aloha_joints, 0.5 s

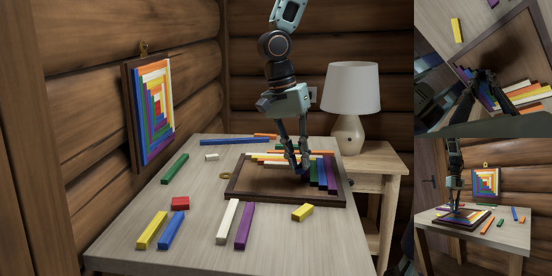R joints 27 44 24 121 -31 36 -51, 370 -45 73, -22 0 -98, 93 -32 -21, 19. Torso joints 442. Base. Camera 375 802 403, 24 -92 -30, -97 -24 -5
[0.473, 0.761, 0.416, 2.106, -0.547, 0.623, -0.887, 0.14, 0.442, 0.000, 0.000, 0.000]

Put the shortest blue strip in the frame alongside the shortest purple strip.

[0.571, 0.838, 0.478, 1.993, -0.606, 0.756, -1.203, 0.10, 0.442, 0.000, 0.000, 0.000]
